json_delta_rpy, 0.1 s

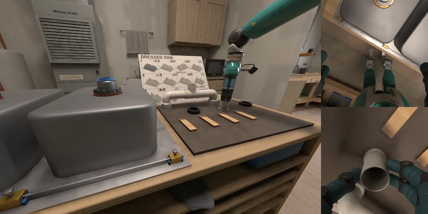R 296 -629 70, 1 0 -100, -22 98 0, 31, tips 0 -25 146, 12 23 147, -12 23 147. L 468 71 349, 0 0 -100, 0 -100 0, 126, tips 0 75 145, 12 -74 147, -12 -74 147. Base. Head -46 20. Camera 172 -67 196, 65 -67 -34, -72 -70 0

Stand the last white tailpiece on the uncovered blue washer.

{"right": {"position": {"x": 0.0, "y": 0.0, "z": 1.9}, "grip": 0.13}}
